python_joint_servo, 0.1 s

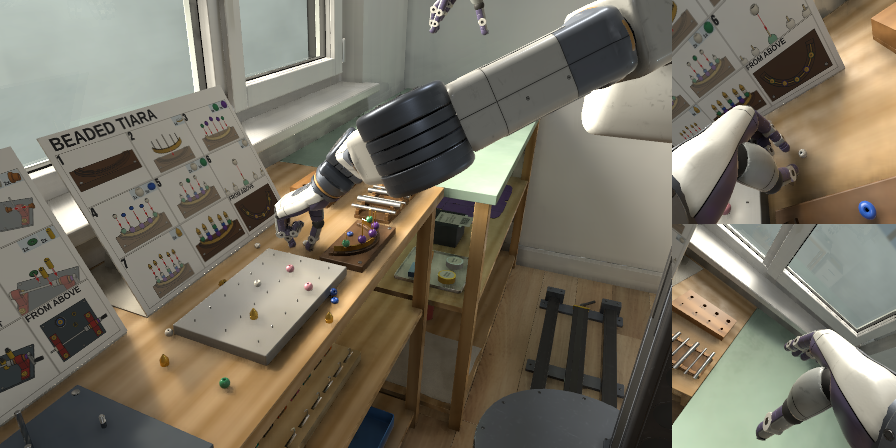R joints 118 77 -92 134 -99 84 -123, 431 -281 356, 0 0 -100, 100 0 0, 96, tips 15 -12 123, 21 106 124, 4 106 125, -13 107 122, -28 104 102. L joints 63 51 -94 103 25 -57 85, 566 231 16, 5 -4 -100, -99 -15 -4, 9, tips 15 -29 124, 15 -63 126, 6 -44 74, -10 -41 66, -22 -39 59. Torso joints 706. Base. Camera 113 969 475, 41 -80 -44, -89 -45 -1
right.servo_j([2.051, 1.353, -1.601, 2.342, -1.730, 1.458, -2.143])
right.gripper.move(0.096)
right.move_thumb(0.015, -0.012, 0.123)
right.move_index(0.021, 0.106, 0.124)
right.move_middle(0.004, 0.106, 0.125)
right.move_ring(-0.013, 0.107, 0.122)
right.move_little(-0.028, 0.104, 0.102)
left.servo_j([1.097, 0.895, -1.637, 1.806, 0.432, -1.002, 1.488])
left.gripper.move(0.009)
left.move_thumb(0.015, -0.029, 0.124)
left.move_index(0.015, -0.063, 0.126)
left.move_middle(0.006, -0.044, 0.074)
left.move_ring(-0.010, -0.041, 0.066)
left.move_little(-0.022, -0.039, 0.059)
torso.move(0.706)
base.move(0.000, 0.000, 0.000)

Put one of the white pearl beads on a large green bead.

left.servo_j([1.111, 0.913, -1.652, 1.799, 0.438, -0.975, 1.420])
left.gripper.move(0.008)
left.move_thumb(0.015, -0.030, 0.124)
left.move_little(-0.021, -0.039, 0.059)
